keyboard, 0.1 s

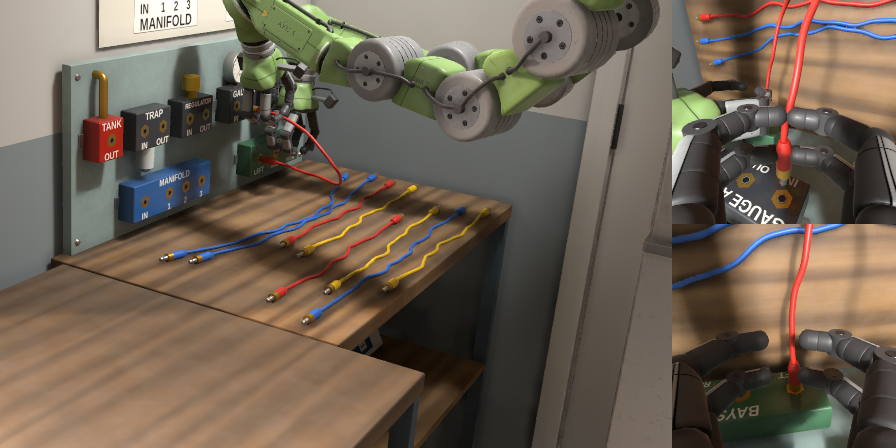R -50 505 1895, -5 100 -8, -49 -10 -87, 23, tips 18 -19 130, 18 20 130, -18 19 131, -18 -19 131. L -82 409 1791, 21 89 40, -41 45 -79, 0, tips 18 9 130, 18 -5 131, -18 -11 129, -18 12 128. Base. Camera 589, 3 32 95, 100 -9 0

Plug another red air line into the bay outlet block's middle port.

R> d16 r3 w6 i1 e6
